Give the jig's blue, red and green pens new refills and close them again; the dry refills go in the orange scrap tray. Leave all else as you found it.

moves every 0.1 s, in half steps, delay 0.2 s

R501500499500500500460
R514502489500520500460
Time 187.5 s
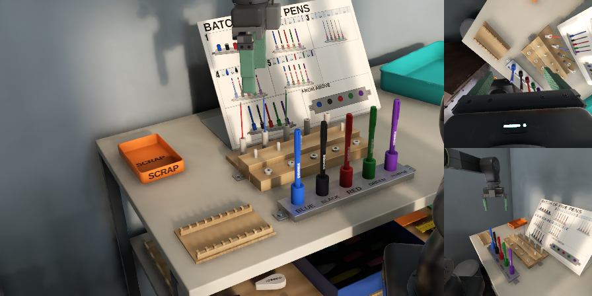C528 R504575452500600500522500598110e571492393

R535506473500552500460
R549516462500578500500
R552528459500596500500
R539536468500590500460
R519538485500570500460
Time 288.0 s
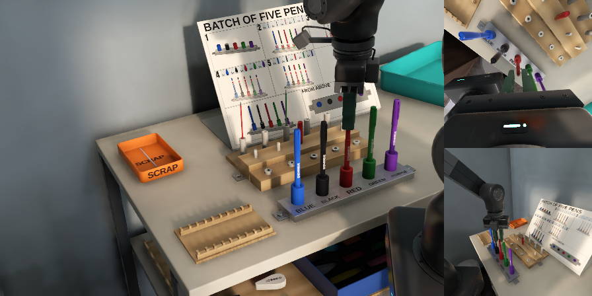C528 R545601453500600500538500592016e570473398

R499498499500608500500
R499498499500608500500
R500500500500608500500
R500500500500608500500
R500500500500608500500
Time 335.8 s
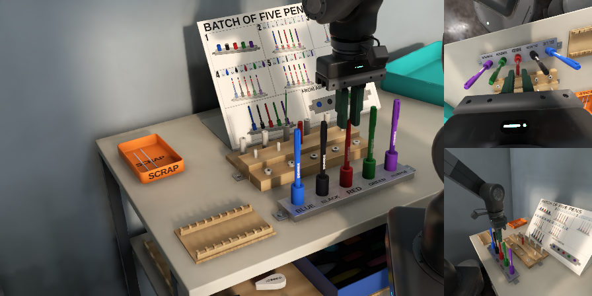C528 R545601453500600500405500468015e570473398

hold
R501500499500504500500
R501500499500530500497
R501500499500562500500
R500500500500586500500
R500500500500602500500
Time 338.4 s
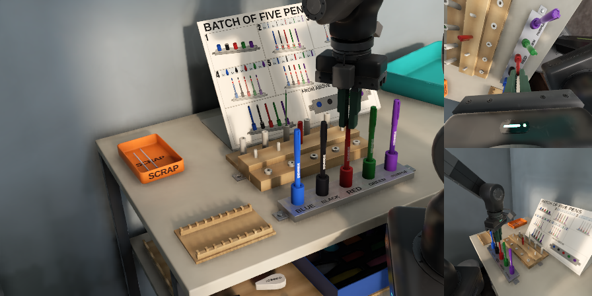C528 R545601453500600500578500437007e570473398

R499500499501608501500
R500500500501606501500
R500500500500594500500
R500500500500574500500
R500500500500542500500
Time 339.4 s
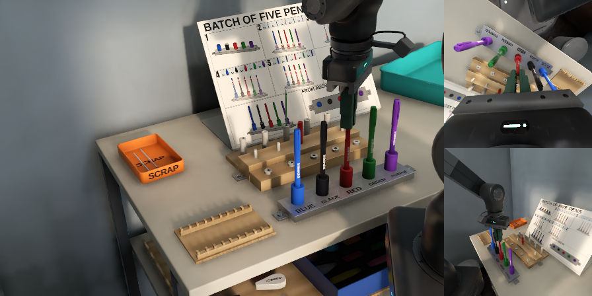C528 R545601453500600500452500412007e570473398

hold
hold
R499500499500494500500
R499500499500468500500
R500500500500438500500
R500500500500414500500
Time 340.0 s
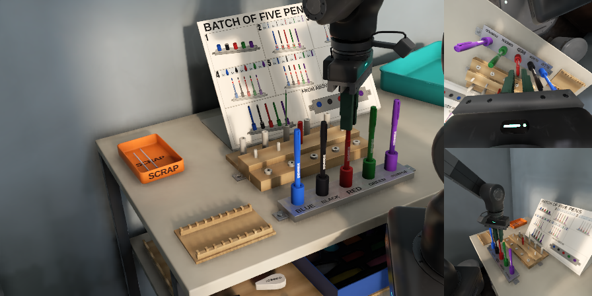C528 R545601453500600500453500412015e570473398

R500500500500400500500
R500498500500394500500
R500498497500392500500
R500500497500390500500
R500500500500390500500
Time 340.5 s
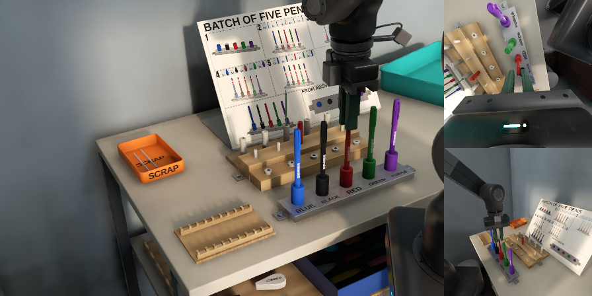C528 R545601453500600500532500405015e570473398

R500500500500392500500
R500500500500392500500
R499500499500392500500
R499500499500392500500
R500500500500392500500
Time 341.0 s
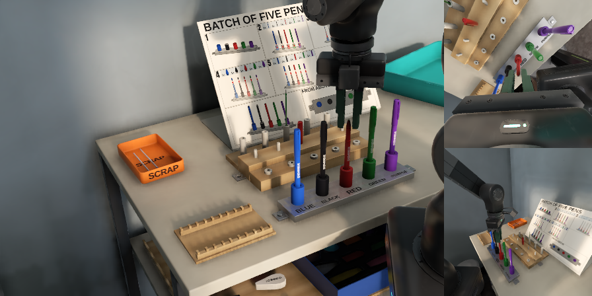C528 R545602453500600500598500480015e570473398

R500498500500392500500
R500498500500392500500
R501500499500392500500
R500500497499392499500
R499500499500392500500
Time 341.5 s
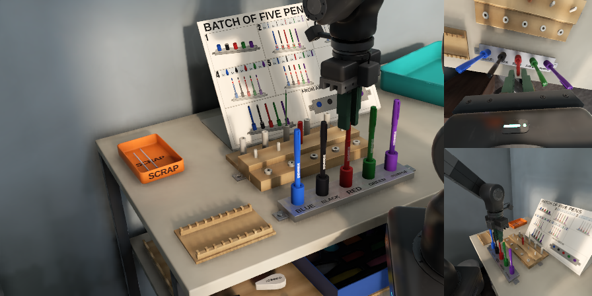C528 R545601453500600500567500574015e570473398

R500500500500390500500
R501500499500392500500
R499498499500392500500
R500498500500392500500
R501500499500392500500
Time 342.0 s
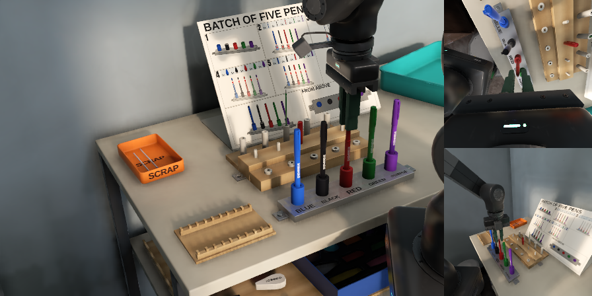C528 R545602453500600500470500596015e570473398

R501500499500392500500
R499500499500390500500
R499500499500394500500
R500500500500406500500
R501498499501424501500
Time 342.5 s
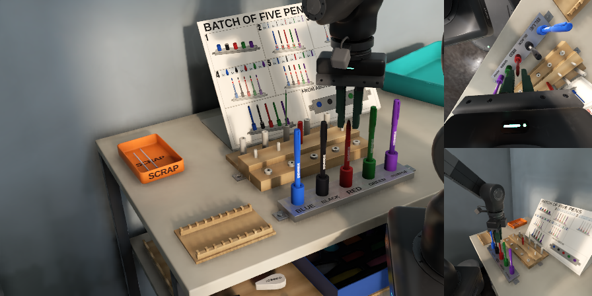C528 R545601453500600500403500523015e570473398

R501498499501458501500
R499500499500486500500
hold
R500500500
R501500499500502500492
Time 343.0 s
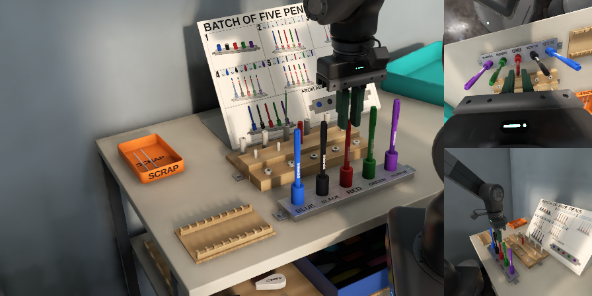C528 R545601453500600500406500467015e570473398

hold
R499498499500500500500
hold
R500500500
hold
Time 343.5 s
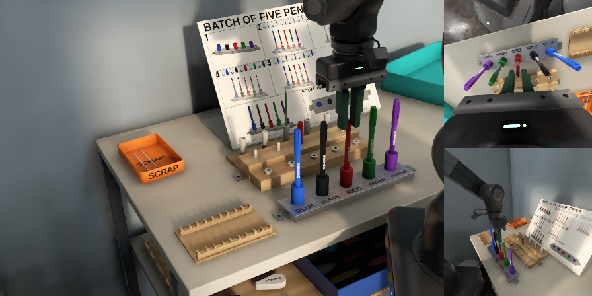C528 R545601453500600500405500468012e570473398

R500500500500506500500
R500500500500532500500
R499500499500562500500
R499500499500586500500
R501500499500600500500
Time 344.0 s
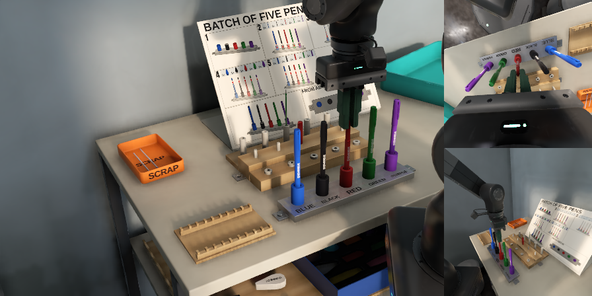C528 R545601453500600500403500478008e570473398

R501500499500606500500
R499500499501608499500
R499500499501608499500
R500500500500608500500
R500500500500610500500
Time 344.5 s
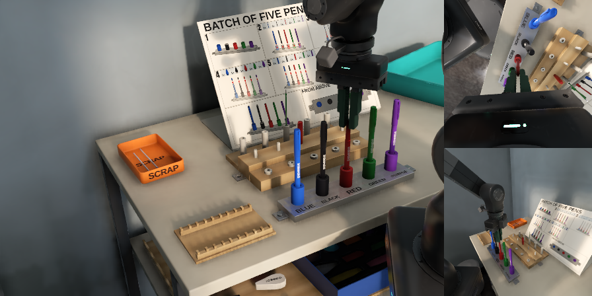C528 R545601453500600500424500565008e570473398

R500500500500610500500
R499500499500608500500
R500500500500608500500
R500500500500608500500
R500500500500608500500
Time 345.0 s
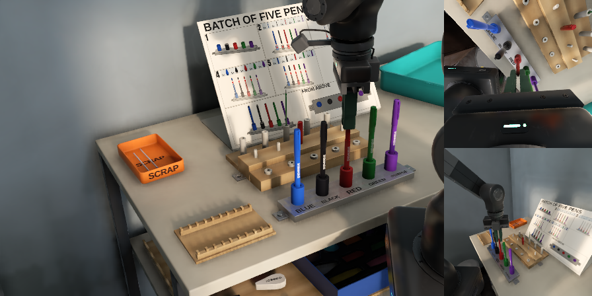C528 R545602453500600500518500598008e570473398

R500500500500608500500
R500500500500608500500
R501500499500608500500
R500500497500608500500
R500500497501608499500
